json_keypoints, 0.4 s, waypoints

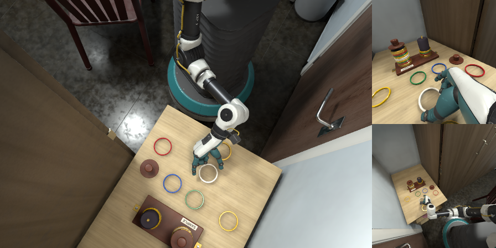R 488 -467 39, 64 -28 -71, -41 -91 0, 57, tips 15 -2 125, 15 96 126, 6 43 74, -10 40 66, -21 39 60. Base. Camera 516 -596 1080, -19 15 -97, 59 81 1
{"arm": {"points": [411.2, -433.4, 124.2, 504.0, -432.2, 38.9, 472.7, -502.6, 38.8], "thumb": [14.6, -2.2, 124.8], "index": [14.8, 96.3, 125.7], "middle": [6.0, 43.4, 74.1], "ring": [-9.5, 40.1, 66.2], "little": [-21.3, 39.0, 59.6]}, "base": [0.0, 0.0, 0.000]}

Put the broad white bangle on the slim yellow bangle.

{"arm": {"points": [411.0, -433.2, 118.6, 503.7, -432.2, 33.4, 473.0, -501.8, 33.2], "thumb": [14.6, -0.7, 124.7], "index": [14.8, 94.3, 125.7], "middle": [6.0, 43.5, 73.8], "ring": [-9.5, 40.1, 66.3], "little": [-20.7, 39.0, 59.1]}}
